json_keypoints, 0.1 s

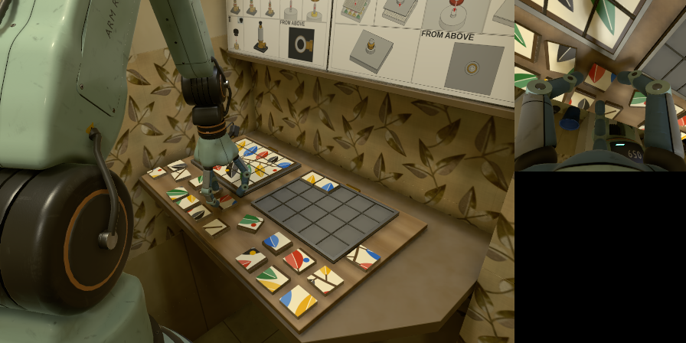R 387 170 852, 0 0 -100, -36 -93 0, 57, tips 0 -36 146, 32 19 147, -31 18 147. Base. Camera -103 -288 1294, 70 50 -51, 54 -84 -9
{"arm": {"points": [386.7, 169.7, 971.8, 401.1, 205.5, 851.8, 373.4, 133.8, 851.7], "thumb": [0.0, -36.4, 146.1], "index": [31.8, 18.5, 146.6], "middle": [-31.5, 17.7, 146.7]}, "base": [0.0, 0.0, 0.000]}

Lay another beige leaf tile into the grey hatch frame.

{"arm": {"points": [387.4, 169.6, 967.8, 401.6, 205.7, 848.0, 374.0, 134.1, 847.7], "index": [31.6, 18.5, 146.6], "middle": [-30.8, 17.1, 146.7]}}
